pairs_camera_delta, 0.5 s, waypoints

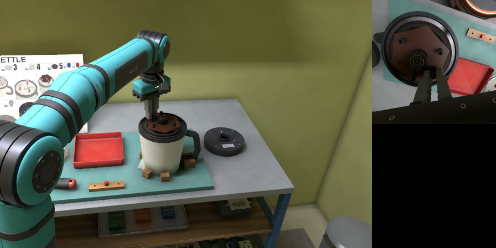R -109 -31 1131, -7 84 54, -75 32 -58, 11. Base. Camera 811, 7 -84 -54

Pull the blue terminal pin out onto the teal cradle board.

position x=-7 y=-37 z=-36 rotation rx=+0.0 ry=+0.0 rz=+0.2 grip=-11 | base forward=+0 left=+0 turn_left=+0.0
